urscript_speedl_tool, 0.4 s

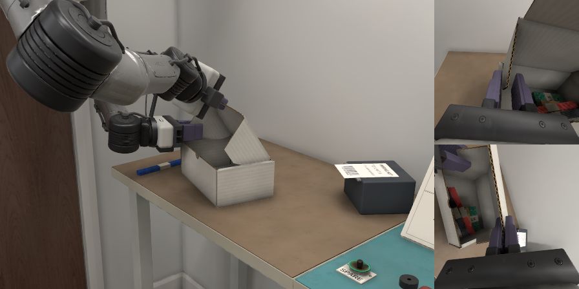R -1 257 1031, 47 46 75, 49 -84 21, 2. L -52 369 1185, 92 7 38, 38 0 -92, 21. Base. Camera 480, 0 32 95, 100 0 0

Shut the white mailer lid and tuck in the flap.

speedl(in_tool([-0.001, -0.001, 0.000, 0.00, 0.00, 0.00]), a=5) # right
rq_move(255) # right
speedl(in_tool([0.000, 0.001, 0.001, 0.00, -0.02, 0.01]), a=5) # left
rq_move(255) # left
set_base([0.000, 0.000, 0.000])
